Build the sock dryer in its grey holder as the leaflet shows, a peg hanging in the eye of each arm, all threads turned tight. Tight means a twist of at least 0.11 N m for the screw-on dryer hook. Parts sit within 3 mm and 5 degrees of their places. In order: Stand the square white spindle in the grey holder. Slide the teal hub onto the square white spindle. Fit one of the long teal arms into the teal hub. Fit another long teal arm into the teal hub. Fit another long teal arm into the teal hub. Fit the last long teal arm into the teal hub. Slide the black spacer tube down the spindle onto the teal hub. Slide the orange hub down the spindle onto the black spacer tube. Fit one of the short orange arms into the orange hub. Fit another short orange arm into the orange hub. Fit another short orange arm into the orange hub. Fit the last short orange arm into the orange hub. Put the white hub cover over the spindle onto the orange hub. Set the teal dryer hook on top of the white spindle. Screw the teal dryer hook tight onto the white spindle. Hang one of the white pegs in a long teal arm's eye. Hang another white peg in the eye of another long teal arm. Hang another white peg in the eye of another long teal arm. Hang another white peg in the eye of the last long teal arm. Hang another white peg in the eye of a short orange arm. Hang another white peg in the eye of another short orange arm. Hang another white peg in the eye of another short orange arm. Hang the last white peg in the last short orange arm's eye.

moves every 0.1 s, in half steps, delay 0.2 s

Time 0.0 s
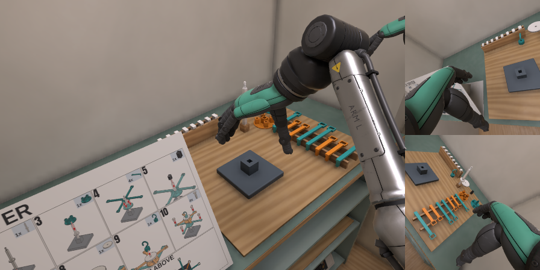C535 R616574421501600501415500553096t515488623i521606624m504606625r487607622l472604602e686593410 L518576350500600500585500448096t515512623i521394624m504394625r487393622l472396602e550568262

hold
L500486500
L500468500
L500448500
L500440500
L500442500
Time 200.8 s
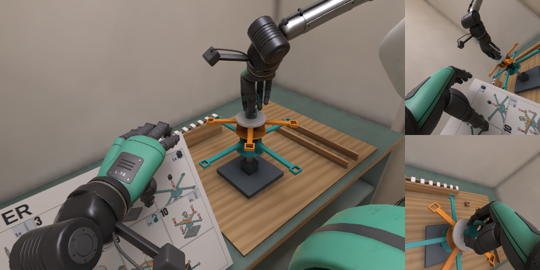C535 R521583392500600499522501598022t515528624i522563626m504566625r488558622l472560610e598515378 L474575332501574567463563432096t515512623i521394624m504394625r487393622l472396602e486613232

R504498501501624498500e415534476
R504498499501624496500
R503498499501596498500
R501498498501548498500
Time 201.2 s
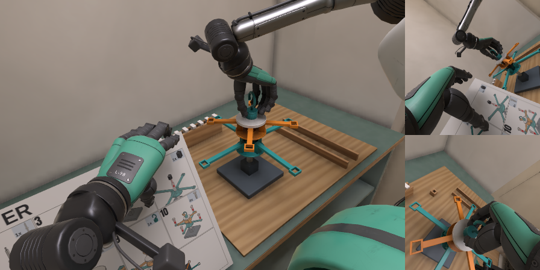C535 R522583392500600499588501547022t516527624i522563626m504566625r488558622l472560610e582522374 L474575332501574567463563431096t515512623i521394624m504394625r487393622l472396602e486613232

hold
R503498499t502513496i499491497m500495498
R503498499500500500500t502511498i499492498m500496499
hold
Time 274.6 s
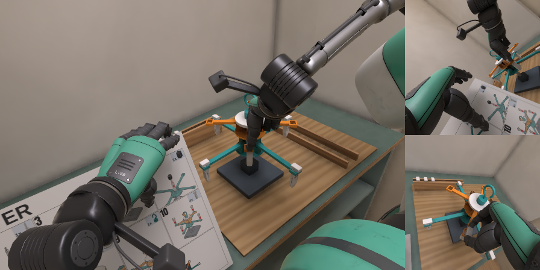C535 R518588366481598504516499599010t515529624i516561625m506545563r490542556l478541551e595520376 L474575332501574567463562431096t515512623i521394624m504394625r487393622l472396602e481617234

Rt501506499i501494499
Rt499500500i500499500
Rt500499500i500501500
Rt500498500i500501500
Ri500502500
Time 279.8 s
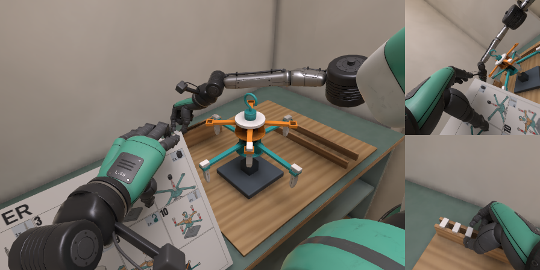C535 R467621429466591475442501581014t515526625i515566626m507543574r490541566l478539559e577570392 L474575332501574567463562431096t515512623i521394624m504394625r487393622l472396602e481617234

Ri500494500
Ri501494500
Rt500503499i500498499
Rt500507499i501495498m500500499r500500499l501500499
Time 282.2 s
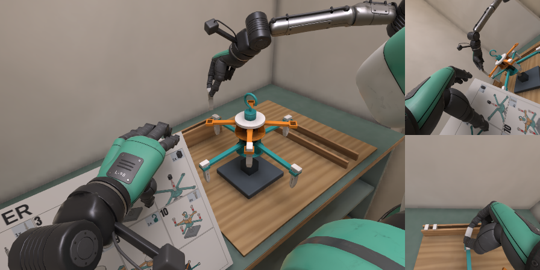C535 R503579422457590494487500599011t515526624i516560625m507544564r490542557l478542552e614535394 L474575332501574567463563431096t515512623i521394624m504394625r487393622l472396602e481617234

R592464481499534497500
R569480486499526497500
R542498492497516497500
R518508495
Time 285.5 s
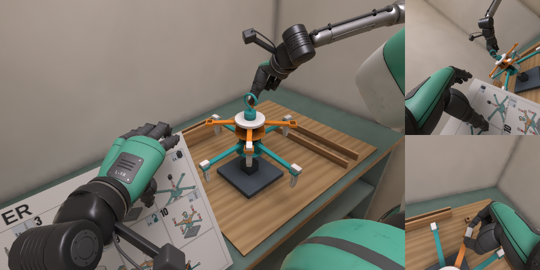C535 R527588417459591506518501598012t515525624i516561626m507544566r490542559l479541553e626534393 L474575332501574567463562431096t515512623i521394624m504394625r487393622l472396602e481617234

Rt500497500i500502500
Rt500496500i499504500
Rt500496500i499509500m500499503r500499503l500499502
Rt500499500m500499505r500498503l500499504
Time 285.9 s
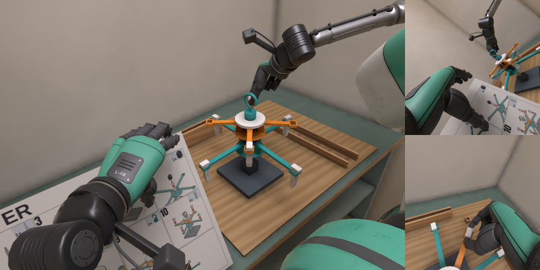C535 R526588417459591506518501598015t514523624i516562626m507544567r490542559l479541553e626534393 L474575332501574567463562431096t515512623i521394624m504394625r487393622l472396602e481617234

Rt501501500i500506500m499500505r500498504l500499504
Rm499500504r500499503l500499504
R504484499l500500502
R507464498m500500502r500500502l500500502
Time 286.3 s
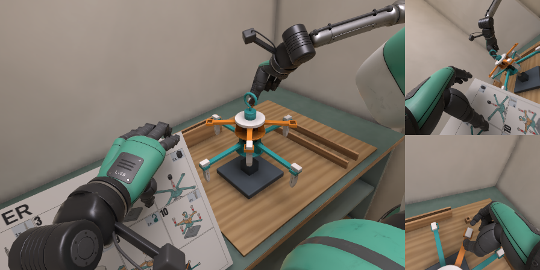C535 R526588417459591506518501598021t515521624i515571626m506543571r490540563l479540557e626534393 L474575332501574567463562431096t515512623i521394624m504394625r487393622l472396602e481617234

R487462502502492501500r500500502
R456482507500482500500
R421508511500470500500e451506508
R399526514500464500500m500500501e436512509
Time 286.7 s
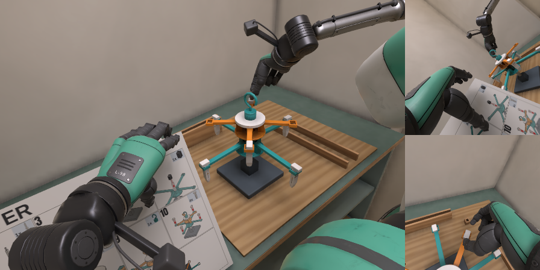C535 R525582417459591505514501599021t515522624i515572626m506543574r490540565l478539560e625533393 L474575332501574567463562431096t515512623i521394624m504394625r487393622l472396602e481617234

R390538516502460501500e427520511
R390542516501460503500
R391542514501460503500
R391546514501462503500
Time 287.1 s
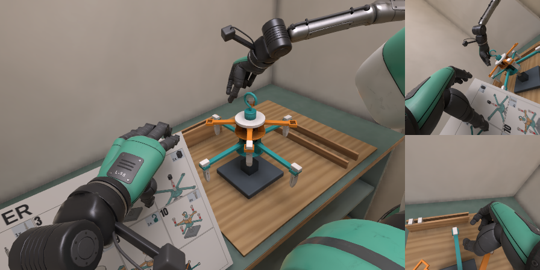C535 R505588420460591495489501599021t515522624i515572626m506543574r490540566l478539560e611537395 L474575332501574567463562431096t515512623i521394624m504394625r487393622l472396602e481617234

R391548514501462503500
R393552514501464503500
R395554515501464504500
R395554515501466504500
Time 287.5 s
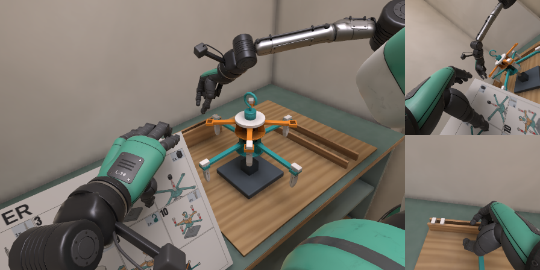C535 R484597422463591484463501593021t515522624i515572626m506543574r490540566l478539560e594549396 L474575332501574567463562431096t515512623i521394624m504394625r487393622l472396602e481617234

R412552512501472503500
R437550505501480503500
R466540502
R485526500
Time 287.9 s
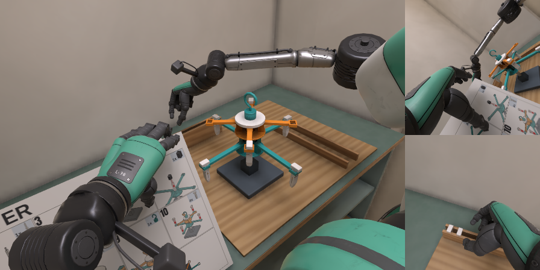C535 R465607424467591476444502583021t515522624i515572626m506543574r490540566l478539560e576563390 L474575332501574567463562431096t515512623i521394624m504394625r487393622l472396602e481617234

R496512501501500503500
hold
R500502500
hold
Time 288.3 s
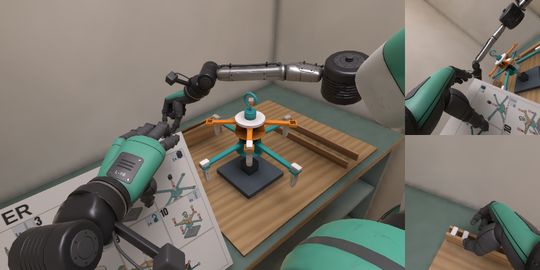C535 R462612425466591475442501581021t515522624i515572626m506543574r490540566l478539560e573567389 L474575332501574567463562431096t515512623i521394624m504394625r487393622l472396602e481617234

R500500500
hold
hold
R496518499e493502496
R494534498500498500500
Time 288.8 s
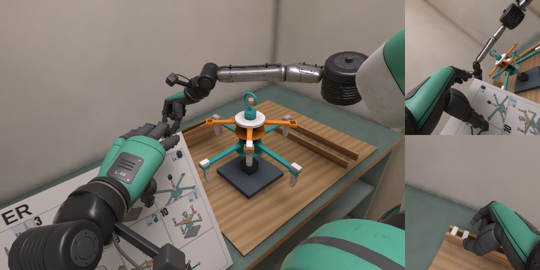C535 R462613425466591475442500581021t515522624i515572626m506543574r490540566l478539560e573567389 L474575332501574567463562431096t515512623i521394624m504394625r487393622l472396602e481617234

R492540498
R494532498
R497520497
hold
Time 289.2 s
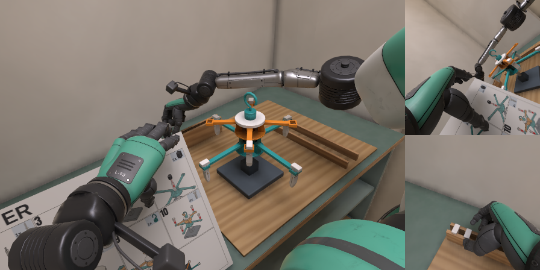C535 R461620424466591475441501581021t515522624i515572626m506543574r490540566l478539560e571570387 L474575332501574567463562431096t515512623i521394624m504394625r487393622l472396602e481617234

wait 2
Rt500502500i500497500
Rt500504500i500495500
Ri500495500
Rt500504501i500494500
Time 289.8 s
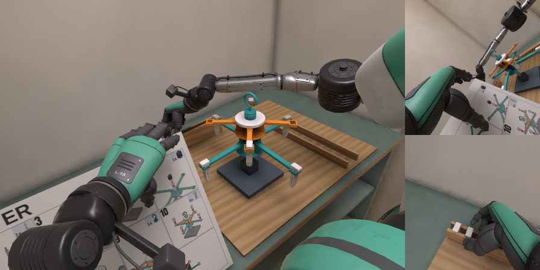C535 R461621424466591475441501581019t515523624i515570626m506543574r490540566l478539560e571570387 L474575332501574567463562431096t515512623i521394624m504394625r487393622l472396602e481617234

Rt500503500i500494500
Rt500504500i500494500
Rt499499500i500494500
Rt500502499i500498499
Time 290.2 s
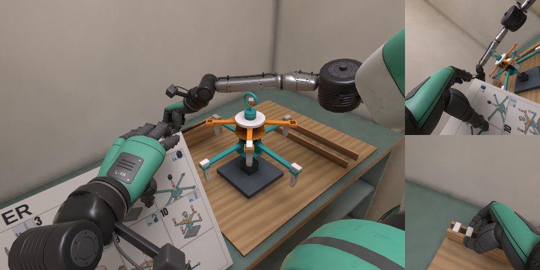C535 R461621424466591475441500581012t515526625i515563626m506543574r490540566l478539560e571570387 L474575332501574567463562431096t515512623i521394624m504394625r487393622l472396602e481617234

Rt500506499i501494498m500500499r500500499l501500499
Rt501512497i502491497m500500497r500500497l501500497
R500496500t501513497i502489497
R500476500m500500497r500500497
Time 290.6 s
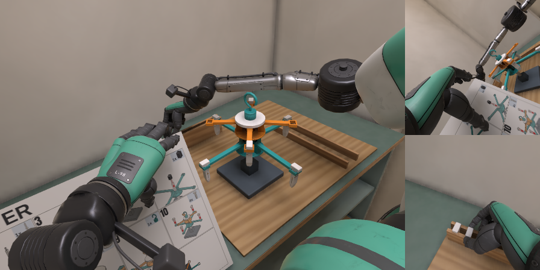C535 R461621424466591475441500581011t515526624i516561625m506543574r490540565l479539559e571570387 L474575332501574567463562431096t515512623i521394624m504394625r487393622l472396602e481617234

R500454500t500509498i500492498m500500497r500500497l500500498
R502440501t500506499i500496499m500500497l500500498
R502440501m500500497r500500497l500500498
R500438500i501495498m500500497r500501498l500501498
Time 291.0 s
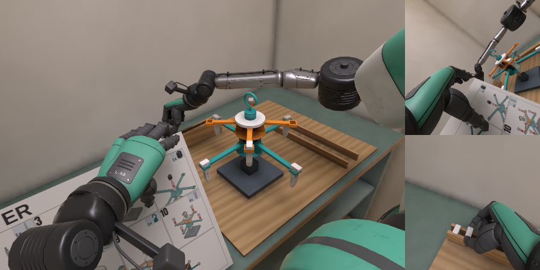C535 R460615424466591475441500581010t515527624i515561626m506544570r491540562l479539556e572567387 L474575332501574567463563431096t515512623i521394624m504394625r487393622l472396602e481617234

R504438499500498500500
R530438497500492500500e537460522
R563442495500486500500
R592440495500480500500i501494499r499501500
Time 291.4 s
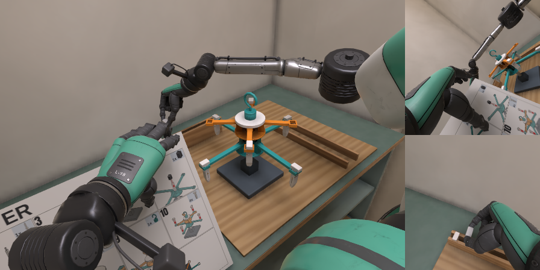C535 R461603424466591475440500580010t515527624i516561625m506544567r491541559l479540554e574561388 L474575332501574567463563431096t515512623i521394624m504394625r487393622l472396602e481617234

R607442494498474499500t501507498i501493498
R612442491498472499500t501508498i501491498m500501498r499501499l500501499
R611444489498472499500t501510498i501490497r500501498l500501498
R610444483499472497500t501511498i501489497m500501497e605484521
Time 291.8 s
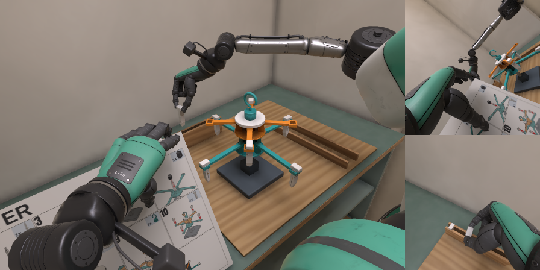C535 R479591423470591470429500571010t515528624i516561625m506544567r490541559l479541554e596555399 L474575332501574567463563431096t515512623i521394624m504394625r487393622l472396602e481617234

R610444478499472497500t502512497i502489496r500501498
R609444467498472499500m500500498l500500499
R607446460498472499500t501512497
R604448451498472499500r500501499
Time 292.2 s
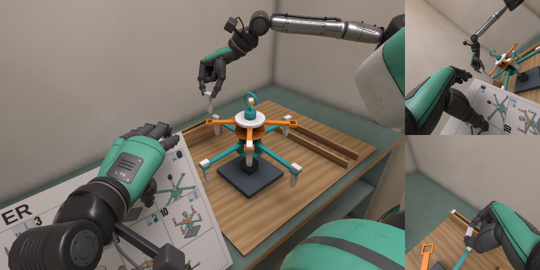C535 R504579418477591465417500555010t516528624i516561625m507545564r490542557l478542552e616553402 L474575332501574567463563431096t515512623i521394624m504394625r487393622l472396602e481617234

R599448445499474497500e578498491
R594450435499474497500e573496488
R591452430499476497500e567498486
R589452425498476499500e564502485
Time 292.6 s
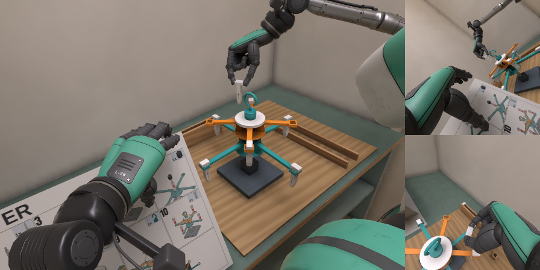C535 R522570408482591462409500542010t516528624i516561625m507545563r490543556l478541551e633553401 L474575332501574567463563431096t515512623i521394624m504394625r487393622l472396602e481617234

R587458425498476499500e558502483
R579480431498476499500e554510483
R566512443499478497500e551520485
R540544467497482497500
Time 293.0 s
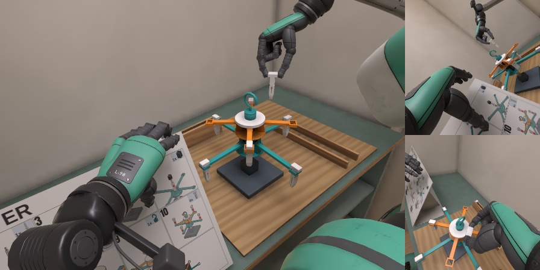C535 R539561394488591460404499527010t515528624i516561625m507545563r490543556l478541551e646554397 L474575332501574567463563431096t515512623i521394624m504394625r487393622l472396602e481617234

R517560486
R503554499498494499500t501510497i501490497
R500534500t501506499i500494499
R500514500t501505499i500495499m500500502r500499501l501500501
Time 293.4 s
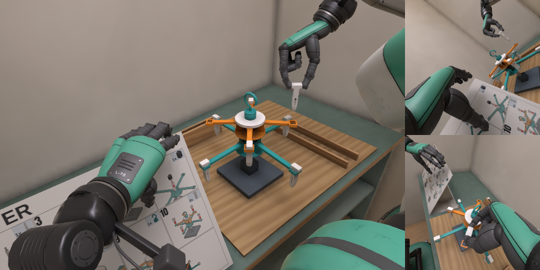C535 R547570388493591458402501517010t515528624i516561625m507545563r490543556l478541551e651559396 L474575332501574567463562431096t515512623i521394624m504394625r487393622l472396602e481617234

R500506500r500499502l501499502
R500502500m500500503
Rr500499502
hold
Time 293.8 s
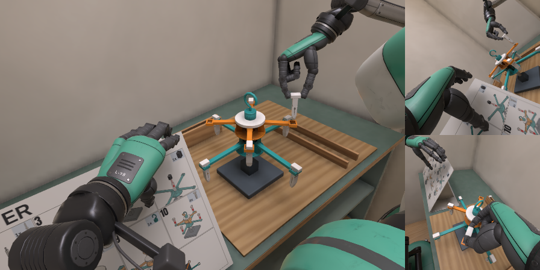C535 R547573388494591458401501516010t516528624i515562626m507545564r490542557l479541552e651560396 L474575332501574567463562431096t515512623i521394624m504394625r487393622l472396602e481617234

hold
R501508498499498502500
R503518499499498504500
R503524499
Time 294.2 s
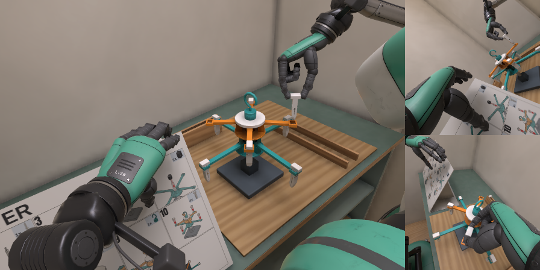C535 R547574388493590458401500515010t516528624i515562626m507545566r490541559l479540553e652560396 L474575332501574567463562431096t515512623i521394624m504394625r487393622l472396602e481617234

R502528501
R500538500500498500500
R500548500
R502548501
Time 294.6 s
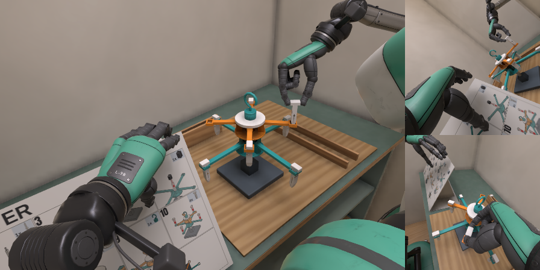C535 R547579388493590458401499515010t516528624i515562626m507545566r490541559l479540553e654562395 L474575332501574567463562431096t515512623i521394624m504394625r487393622l472396602e481617234

R502542501
R502530501
R500518500
Re503496499
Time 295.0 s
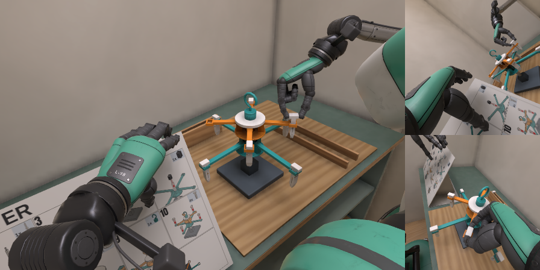C535 R547588388493590457401499515010t516528624i515562626m507545566r490541559l479540553e655565395 L474575332501574567463562431096t515512623i521394624m504394625r487393622l472396602e481617234

R500504500
hold
Rt499505499i501494498m500499501l500500501
hold
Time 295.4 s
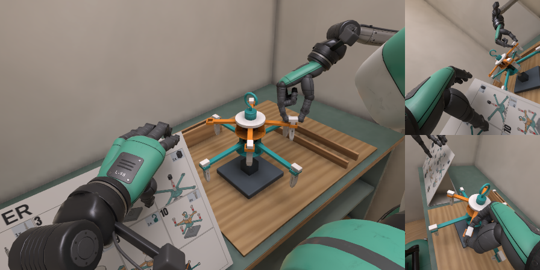C535 R547589388493590457401499515010t516528624i515562626m507545566r490541559l479540553e655565395 L474575332501574567463562431096t515512623i521394624m504394625r487393622l472396602e481617234

hold
Rt500505499i501495499
Rt500502500i500498500
Rt501500500i500501500
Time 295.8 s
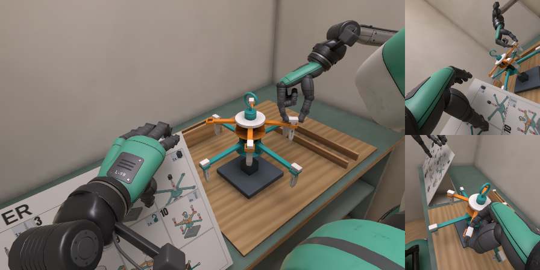C535 R547589388493590457401499515010t515527624i516562625m507544567r490541559l478540554e655565395 L474575332501574567463562431096t515512623i521394624m504394625r487393622l472396602e481617234

Rt501499500
Rt501498500i500502500
Rt500497500i500502500
Rt500496500i500506500
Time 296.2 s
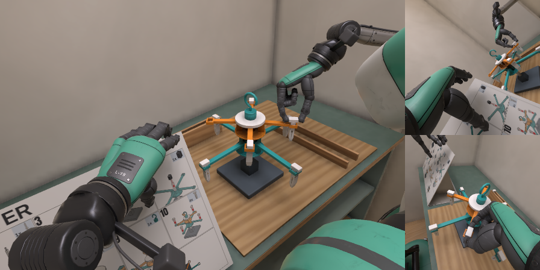C535 R547589388493590457401499515013t516526625i516563626m507544567r490541559l478540554e655565395 L474575332501574567463562431096t515512623i521394624m504394625r487393622l472396602e481617234

Rt499495500i499509500m500500502r500500502l500499502
Rt500498500i500507500m500500505l501499504
hold
R500498500i500501500m500500505r500500502l501500503
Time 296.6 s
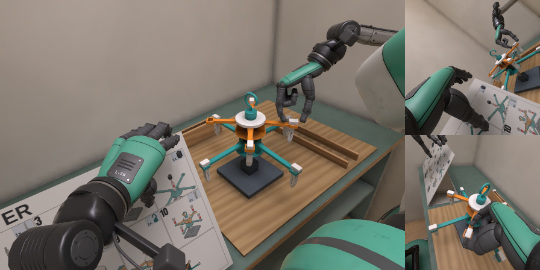C535 R547589388493590457401499515021t515521625i515571626m507543569r490541561l478540556e655565395 L474575332501574567463562431096t515512623i521394624m504394625r487393622l472396602e481617234

R499482502r500500502l500500502
R500458506
R491438514497504501500r500500502
R479432521497508501500r500500502
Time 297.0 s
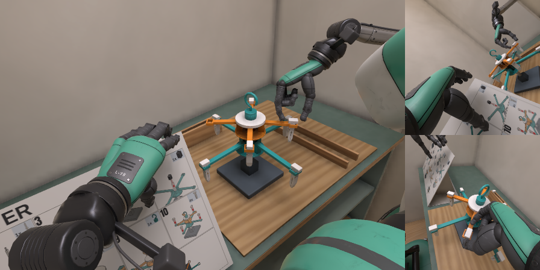C535 R547585388493590457401499515021t515522625i515572626m507543573r490541563l479539559e655564395 L474575332501574567463562431096t515512623i521394624m504394625r487393622l472396602e481617234

R452460537496516501500
R427496557496524501500r500499501e445480522
R411524568496528501500r500499501e434488523
R406530571497528501500e430490522
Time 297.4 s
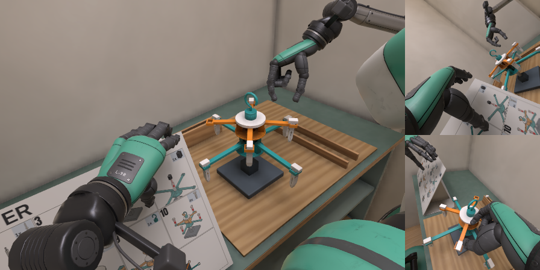C535 R538577395488589456403499524021t515522625i515572626m507543574r490541565l479539559e647560398 L474575332501574567463562431096t515512623i521394624m504394625r487393622l472396602e481617234

R403532568495528503500e424494520
R402532563495528503500r500500501
R398534556497528503500
R394538550497530503500
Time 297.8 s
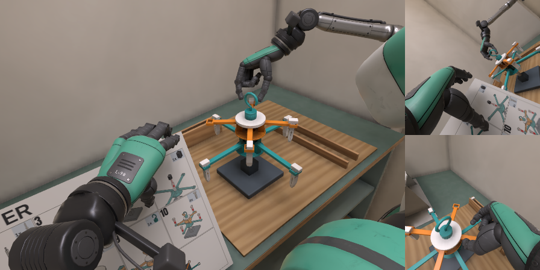C535 R519583409479587455409500542021t515522625i515572626m507543574r490540566l479539559e631559402 L474575332501574567463562431096t515512623i521394624m504394625r487393622l472396602e481617234

R391538541497530503500
R389538532497528503500e403496496
R388538521499526504500
R386538514499526504500
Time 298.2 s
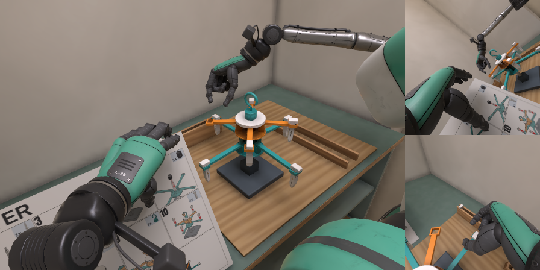C535 R497590418470585457419501558021t515522625i515572626m507543574r490540566l479539559e613559403 L474575332501574567463562431096t515512623i521394624m504394625r487393622l472396602e481617234

R384540507499526504500
R385542506498528506500
R386542502498528506500
R390546503499528504500e385520438
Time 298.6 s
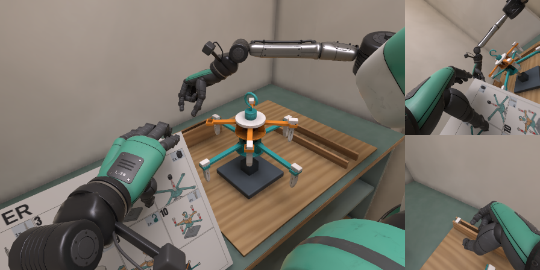C535 R474598420461584461430501571021t515522625i515572626m507543574r490540566l479539559e591561399 L474575332501574567463562431096t515512623i521394624m504394625r487393622l472396602e481617234

R418554501499520504500
R456562499501512503500
R485554500501506503500
R496534501
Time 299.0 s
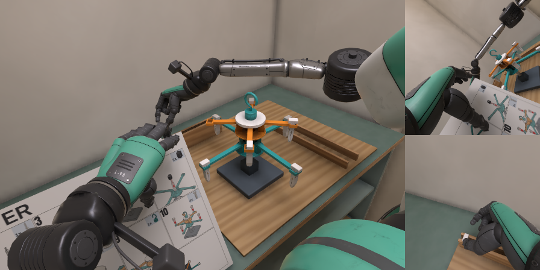C535 R457608420455582465440501580021t515522625i515572626m507543574r490540566l479539559e574567389 L474575332501574567463562431096t515512623i521394624m504394625r487393622l472396602e481617234

R497516501
R498508499
hold
hold
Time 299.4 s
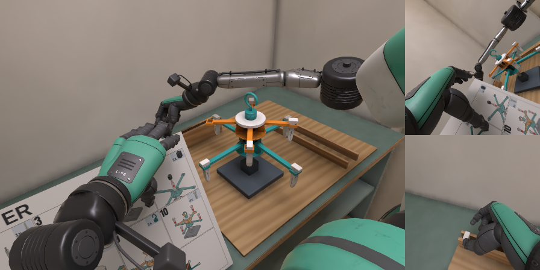C535 R456613420454582466441500581021t515522625i515572626m507543574r490540566l479539559e573569389 L474575332501574567463562431096t515512623i521394624m504394625r487393622l472396602e481617234

hold
R499514497498502499500
R495530496
R494538494498502499500
R494530494
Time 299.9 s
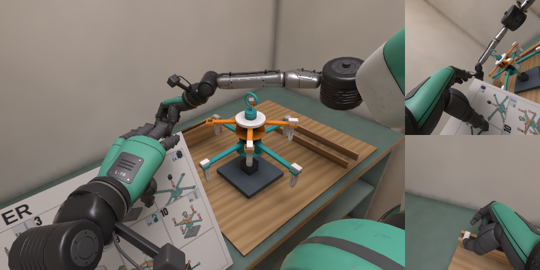C535 R456615420454582466441501581021t515522625i515572626m507543574r490540566l479539559e572571388 L474575332501574567463562431096t515512623i521394624m504394625r487393622l472396602e481617234

R497516497
hold
hold
R500498500
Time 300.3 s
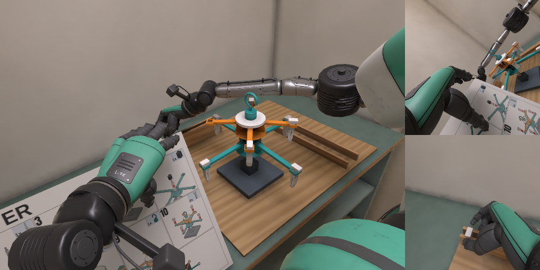C535 R455620419454582466442501581021t515522625i515572626m507543574r490540566l479539559e571573387 L474575332501574567463562431096t515512623i521394624m504394625r487393622l472396602e481617234

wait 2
Rt500506500i500495500
hold
Rt500506500i500494500
Rt500505500i500494500
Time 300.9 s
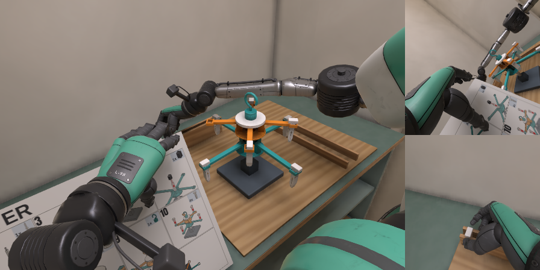C535 R455620419454582466442501581015t515526625i515568626m507543574r490540566l479539559e571573387 L474575332501574567463562431096t515512623i521394624m504394625r487393622l472396602e481617234

Rt500505500i500494500m499500501
Rt499500500i500494500
Rt500503499i500497499
Rt500508498i501493498m500500499r500500499
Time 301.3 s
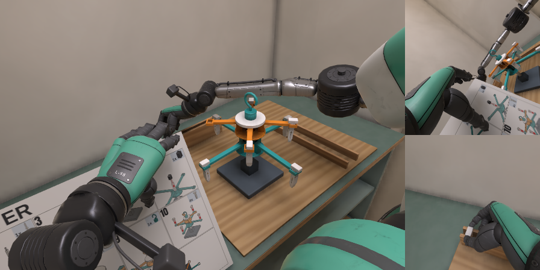C535 R455620419454582466442501581011t515528625i515563626m506543574r490540566l479539559e571573387 L474575332501574567463562431096t515512623i521394624m504394625r487393622l472396602e481617234

Rt501514496i501491496m500500497r500500497l500500497
Rt501514496i502489496l501500497
R500488500m500500497r500500497
R500468500m500500497r500500497l501501498
R500448500m500500497l500500498
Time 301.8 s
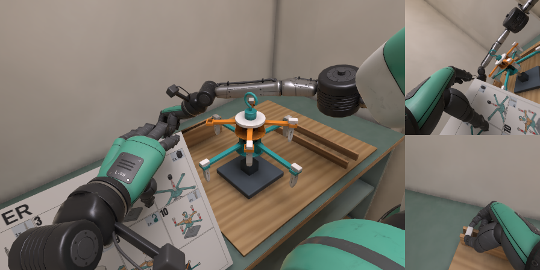C535 R455620419454582466442501581008t515530624i516563625m506544572r490540563l479539556e571573387 L474575332501574567463562431096t515512623i521394624m504394625r487393622l472396602e481617234

R500442500m500500497r500500497l500500498
R502442501m500500497r500500497l500500498
R500444500e501470496
R507440498500496500500m500500497r500501497l500501498e508468502
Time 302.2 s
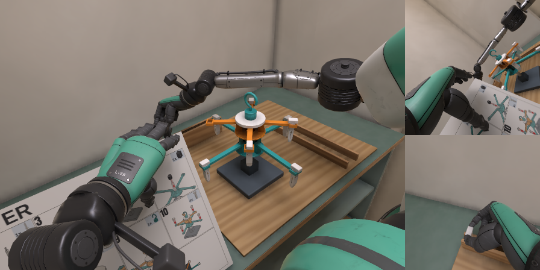C535 R455609419454582466442501581008t515530624i516563625m506544568r491540560l479540554e572568387 L474575332501574567463563431096t515512623i521394624m504394625r487393622l472396602e481617234

R520438490500488500500e525468514
R541434482500478500500m500500497l500501498e549470532
R560428469500466500500m500501498r499501499e565474541
R575428463498458499500e571482541
